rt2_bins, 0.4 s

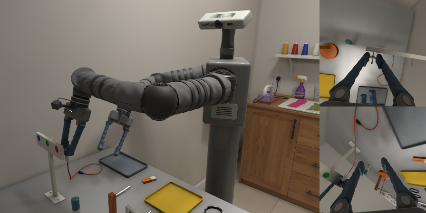R 473 323 140, 17 58 -80, -74 -45 -49, 56. L 548 496 209, 20 28 -94, 88 -46 5, 21. Camera 49 1190 593, 22 -94 -27, -97 -24 1

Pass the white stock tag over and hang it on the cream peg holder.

0 128 128 128 128 128 128 139 128 128 128 128 128 128 161
